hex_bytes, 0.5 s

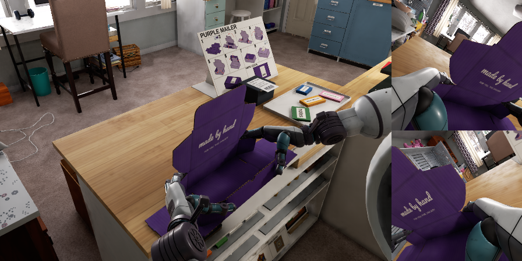R 181 604 727, -68 41 -61, -66 3 75, 119, tips 21 -29 143, 30 146 142, 6 148 143. L 27 597 582, 63 42 66, 74 -3 -68, 119, tips 22 29 142, 30 -143 145, 6 -143 147. Base. Camera 652, 0 57 82, 100 0 0

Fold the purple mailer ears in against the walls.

82183184F8598037D60007EF7EF7FE8008127FD80180E7F17507E17497DA7DE82D0008078517BD80278E79F80177A793800800800
